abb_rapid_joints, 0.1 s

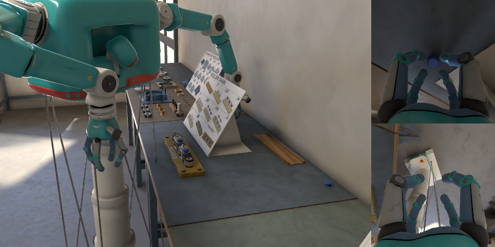R joints 73 64 -98 134 68 -67 -116, 293 -239 202, -1 0 -100, -90 -43 1, 44, tips 0 -29 123, 29 0 123, 0 29 123, -29 0 123. L joints 26 85 -110 64 -14 24 -108, 126 722 26, -1 0 -100, 76 -64 -1, 35, tips 0 24 123, 25 0 123, 0 -24 124, -25 0 123. Torso joints 667. Base. Camera 943 -758 597, -57 75 -34, 80 60 -1
T_ROB_R: MoveAbsJ [73.3,63.7,-98.3,133.6,68.2,-66.6,-116.2], vmax, fine, tool0;
T_ROB_R: g_MoveTo 44.4;
T_ROB_R: Set_thumb [0.0,-28.8,122.9];
T_ROB_R: Set_index [29.0,0.0,122.7];
T_ROB_R: Set_middle [0.0,29.0,122.9];
T_ROB_R: Set_ring [-28.9,0.0,122.7];
T_ROB_L: MoveAbsJ [26.0,85.1,-109.7,64.2,-13.8,23.6,-108.2], vmax, fine, tool0;
T_ROB_L: g_MoveTo 35.2;
T_ROB_L: Set_thumb [0.0,24.4,122.7];
T_ROB_L: Set_index [24.7,0.0,122.9];
T_ROB_L: Set_middle [0.0,-24.2,123.5];
T_ROB_L: Set_ring [-25.0,0.0,122.8];
Set_torso [666.9];
Set_base [0.0,0.0,0.0];

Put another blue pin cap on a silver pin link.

T_ROB_R: Set_thumb [0.0,-28.9,122.9];
T_ROB_R: Set_index [28.4,0.0,122.6];
T_ROB_R: Set_middle [0.0,28.6,122.9];
T_ROB_R: Set_ring [-29.0,0.0,122.6];
T_ROB_L: MoveAbsJ [24.9,83.0,-109.2,62.1,-13.5,22.7,-108.1], vmax, fine, tool0;
T_ROB_L: g_MoveTo 35.3;
T_ROB_L: Set_thumb [0.0,24.5,122.6];
T_ROB_L: Set_index [24.4,0.0,122.8];
T_ROB_L: Set_ring [-25.1,0.0,122.8];
Set_base [0.3,0.0,0.0];
